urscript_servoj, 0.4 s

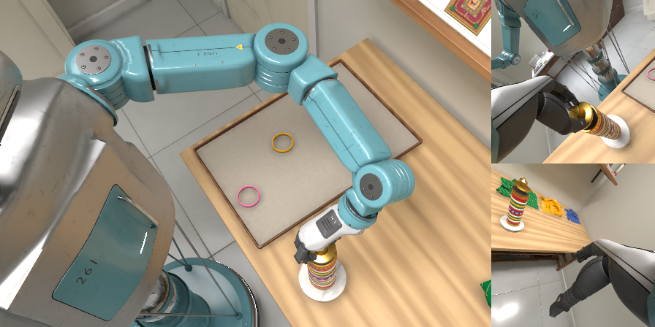R joints 42 48 -26 103 49 -81 20, 526 -316 306, 0 0 -100, 99 15 0, 96, tips 15 -12 123, 21 106 124, 4 106 125. L joints 79 37 -85 78 117 -87 -94, 435 173 255, 0 0 -100, 67 74 0, 30, tips 16 -24 124, 22 -69 125, 4 -69 125. Torso joints 437. Base. Camera 536 -84 1119, -31 38 -87, 91 38 -15
servoj([0.7403, 0.8337, -0.4515, 1.8050, 0.8486, -1.4176, 0.3422]) # right
rq_move(0) # right
set_thumb([0.015, -0.012, 0.123]) # right
set_index([0.021, 0.106, 0.124]) # right
set_middle([0.004, 0.106, 0.125]) # right
servoj([1.3855, 0.6425, -1.4842, 1.3554, 2.0453, -1.5173, -1.6446]) # left
rq_move(176) # left
set_thumb([0.016, -0.024, 0.124]) # left
set_index([0.022, -0.069, 0.125]) # left
set_middle([0.004, -0.069, 0.125]) # left
set_torso([0.437])
set_base([0.000, 0.000, 0.0000])

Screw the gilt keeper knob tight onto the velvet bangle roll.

servoj([0.7379, 0.8336, -0.4520, 1.8033, 0.8474, -1.4149, 0.3412]) # right
servoj([1.3606, 0.9058, -1.5098, 1.7263, 1.8778, -0.9978, -0.8808]) # left
rq_move(172) # left
set_index([0.021, -0.070, 0.125]) # left
set_middle([0.004, -0.070, 0.125]) # left
set_base([0.000, 0.000, -0.0001])
